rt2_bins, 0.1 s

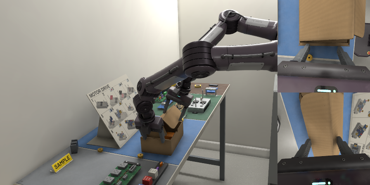R 572 -15 146, 38 1 -92, 92 2 38, 70. L 613 123 83, 2 -41 -91, -100 1 -2, 75. Base. Camera 151 1111 616, 44 -85 -28, -89 -44 -8

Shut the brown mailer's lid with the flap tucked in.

0 131 128 125 128 133 128 94 128 128 128 128 128 128 81 128 128 128
